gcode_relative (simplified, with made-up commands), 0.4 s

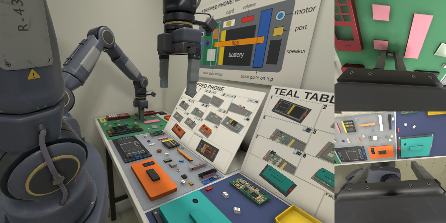R 339 -165 295, 0 0 -100, 0 -100 0, 110. L 476 430 15, 0 0 -100, 0 -100 0, 23. Base. Camera 114 -512 348, 48 83 -28, 87 -50 3

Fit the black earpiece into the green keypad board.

T2 G91 G1 X0.0 Y0.0 Z0.0 A0.0 B0.0 C0.2 S12.0
